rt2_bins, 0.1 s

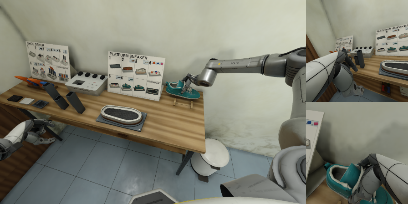R 726 -372 95, 24 37 -90, 90 -44 6, 87, tips 10 0 134, 25 108 136, 6 100 135, -12 103 131. L 481 350 171, 32 -34 -89, -94 -25 -24, 31, tips 13 -18 134, 16 -84 135, 7 -47 80, -11 -43 71. Base. Camera 134 -18 632, 67 -16 -73, -23 -97 0

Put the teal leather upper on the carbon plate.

0 113 139 132 128 128 128 80 128 129 128 128 126 128 128 126 128 128 126 128 128 128 128 128 128 128 177 128 128 128 128 128 128 128 128 128 128 128 128 128 128 128
